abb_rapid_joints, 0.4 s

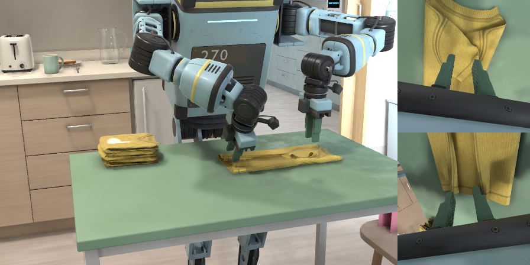R joints 101 17 -107 70 -64 91 -45, 434 -106 45, -59 -1 -81, 81 8 -59, 30. L joints 104 35 -100 106 84 -79 -18, 436 141 70, -8 0 -100, 100 0 -8, 30. Torso joints 454. Base. Camera 1698 -567 469, -93 26 -26, 28 96 -2
T_ROB_R: MoveAbsJ [101.2,16.8,-107.0,70.3,-63.9,91.2,-44.6], vmax, fine, tool0;
T_ROB_R: g_MoveTo 30.1;
T_ROB_L: MoveAbsJ [103.5,34.8,-100.5,105.7,84.3,-79.0,-18.2], vmax, fine, tool0;
T_ROB_L: g_MoveTo 29.8;
Set_torso [453.6];
Set_base [0.0,0.0,0.0];

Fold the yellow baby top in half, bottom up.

T_ROB_R: MoveAbsJ [103.0,17.3,-106.7,72.0,-67.5,88.9,-57.3], vmax, fine, tool0;
T_ROB_L: MoveAbsJ [102.9,37.2,-101.7,114.2,79.2,-78.2,-11.3], vmax, fine, tool0;
Set_base [-0.1,0.1,0.0];
